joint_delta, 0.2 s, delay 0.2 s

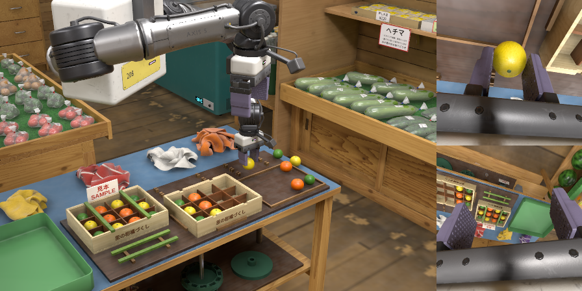R joints 117 51 -103 93 107 -97 42, 537 -313 608, 0 0 -100, 0 -100 0, 94. L joints 50 65 -105 115 46 -55 38, 298 335 121, 0 0 -100, -50 -87 0, 38. Torso joints 563. Base. Camera 901 -1306 1019, -36 82 -44, 92 40 0

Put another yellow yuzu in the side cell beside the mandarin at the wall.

R499500500500499501500500 L431390496592371373695498 T501 B500500500
